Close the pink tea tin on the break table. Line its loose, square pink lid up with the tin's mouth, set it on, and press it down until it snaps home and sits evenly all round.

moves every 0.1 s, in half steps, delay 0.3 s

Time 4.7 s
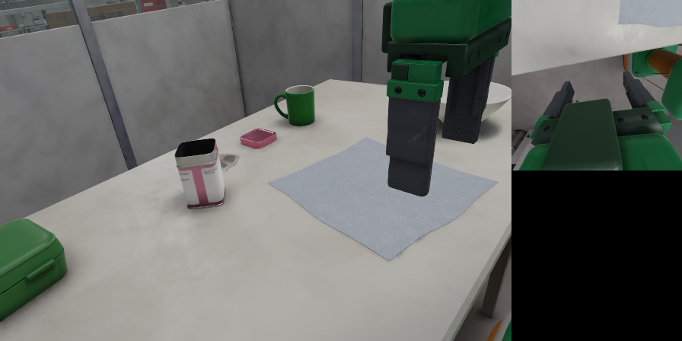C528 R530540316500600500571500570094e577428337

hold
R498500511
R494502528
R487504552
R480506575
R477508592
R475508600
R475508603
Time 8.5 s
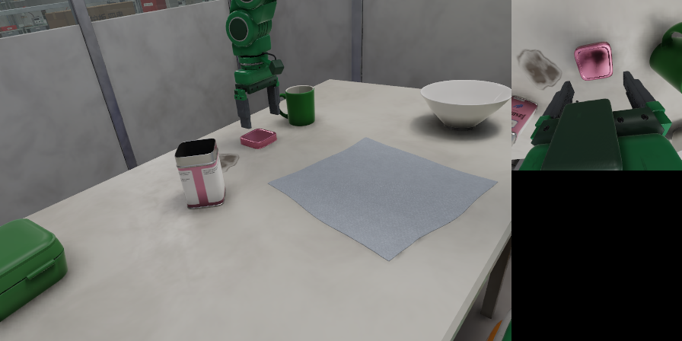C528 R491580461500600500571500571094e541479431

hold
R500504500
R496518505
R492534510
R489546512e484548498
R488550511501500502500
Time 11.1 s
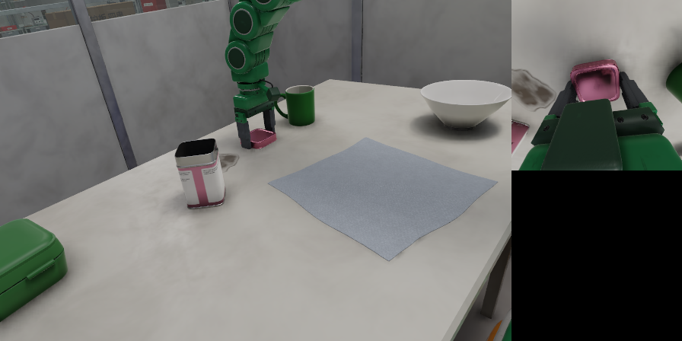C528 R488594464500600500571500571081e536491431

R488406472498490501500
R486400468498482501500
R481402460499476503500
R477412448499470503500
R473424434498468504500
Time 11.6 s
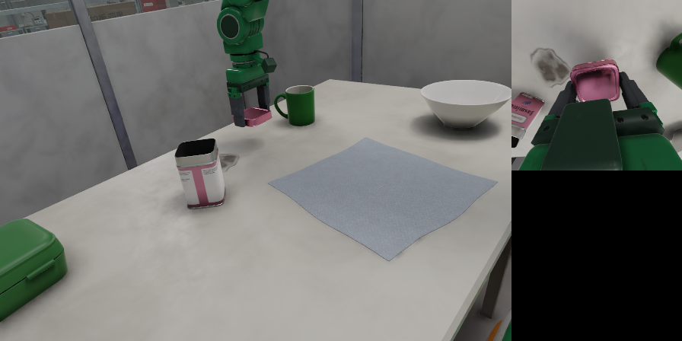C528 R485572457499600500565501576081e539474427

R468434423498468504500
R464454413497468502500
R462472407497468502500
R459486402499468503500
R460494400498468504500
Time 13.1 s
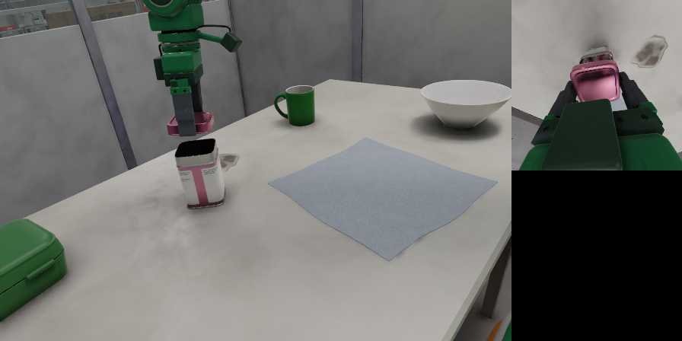C528 R461558401494600494500506600081e527466393

hold
R500500500
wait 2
R502514503500496500500
R503526505
R503530505500498500500
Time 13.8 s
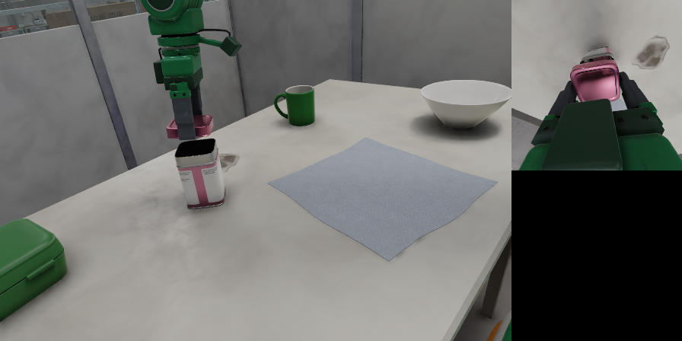C528 R461558401494600494500506600081e527466393

R502528503
R501522502
R500514500
R498506497
R497502495
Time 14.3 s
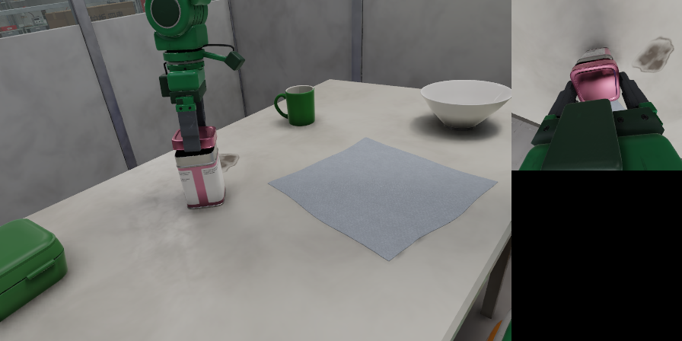C528 R461565402494600494498506600081e526470394

R498504497
R499508498
R500510500
R500510500
hold
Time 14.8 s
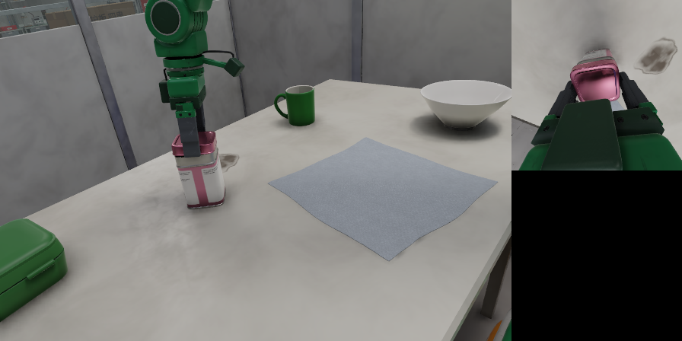C528 R461567401494600494498506600081e525472394

hold
hold
R500502500505500497500e496510486
R500504500507500493500e490514478
R502506499509500492500
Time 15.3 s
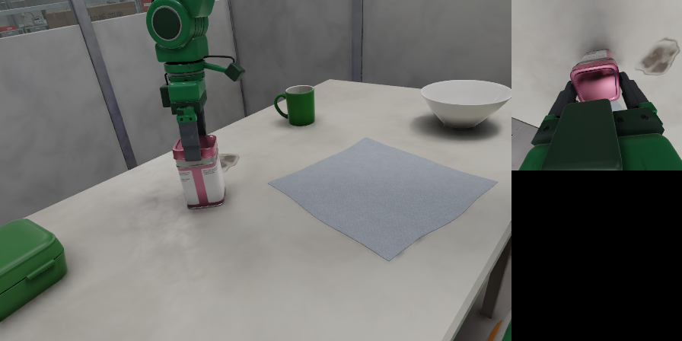C528 R461569401494600494498506600081e525472394

R502506499507500493500
R499510498505500497500
R499512498
R500516500
R500518500
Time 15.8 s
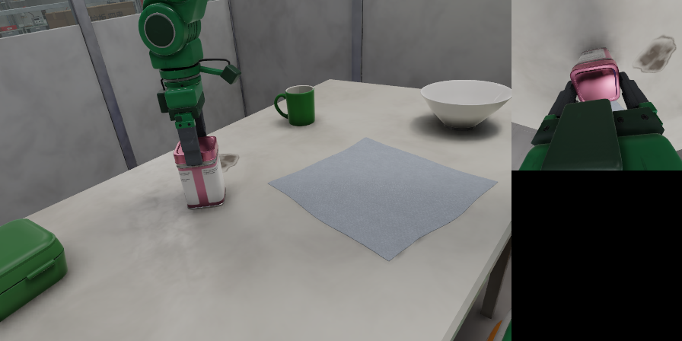C528 R461570401500600500499500600081e522476389

R500518500
hold
R499510498
R499502498
R499496498
R500490500
R498488501
hold
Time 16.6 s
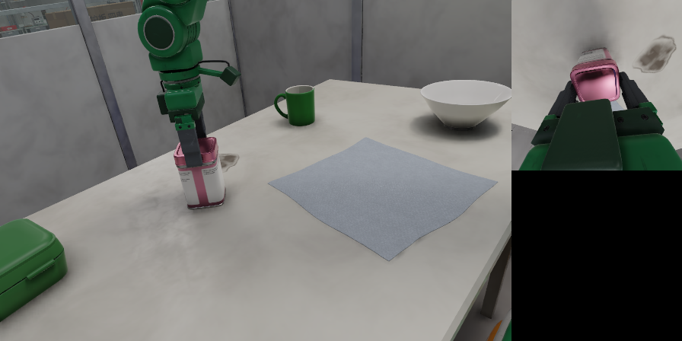C528 R461571401500600500499500600081e522476389

R500496500
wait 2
R500504500
R500508500
R500506500
R500502500500500500513
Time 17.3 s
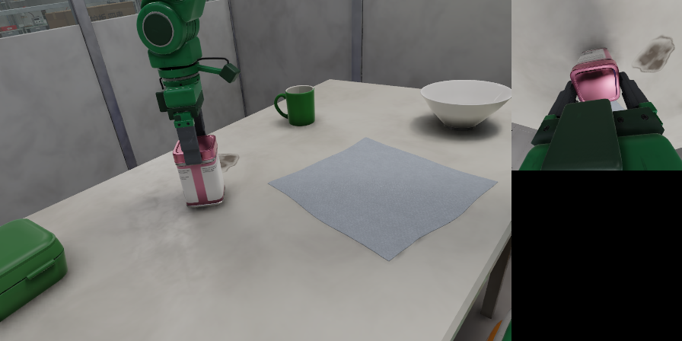C528 R461570401499600500499500600081e522475389

hold
hold
hold
R500498500
R500484500
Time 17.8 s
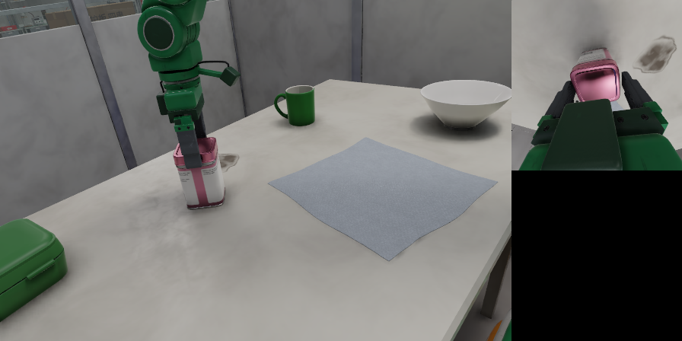C528 R461571401500600500499500600094e522476389

R501466502
R504446499
R509432499
R517428501
R526432502
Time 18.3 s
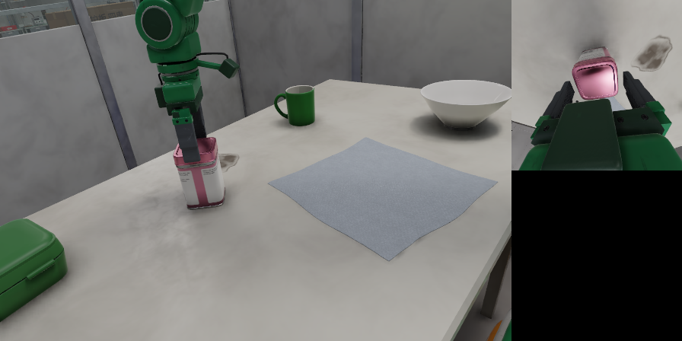C528 R461564401499600500499500600094e524472389

R524444501
R521458498
R513480498
hold
hold
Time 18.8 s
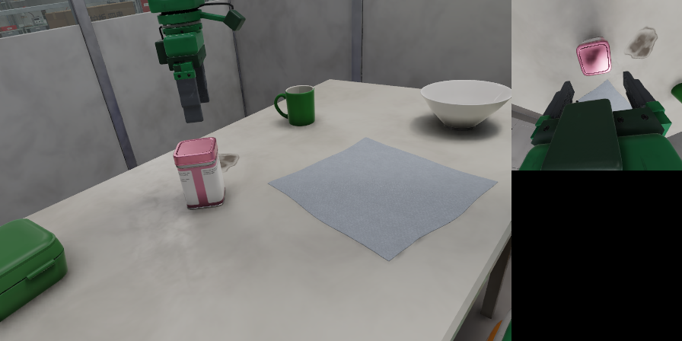C528 R466548401499600500499500600094e530458390

hold
R500500500
hold
hold
hold
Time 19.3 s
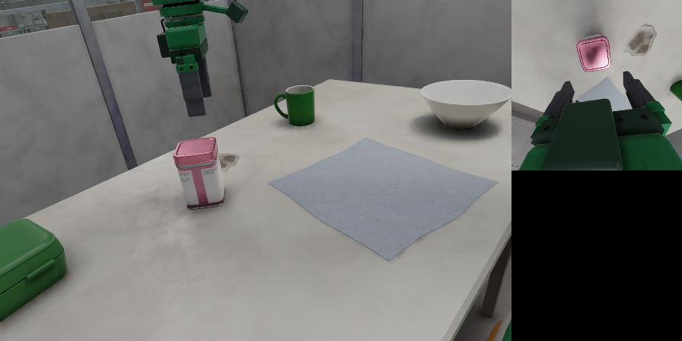C528 R467547401499600500499500600094e531458390

hold
hold
hold
hold
hold
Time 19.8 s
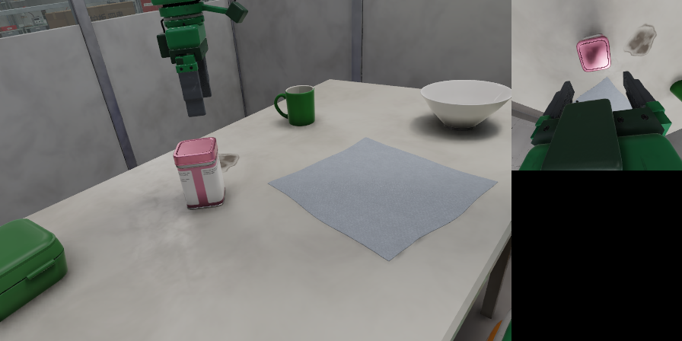C528 R467547401499600500499500600094e531458390

done
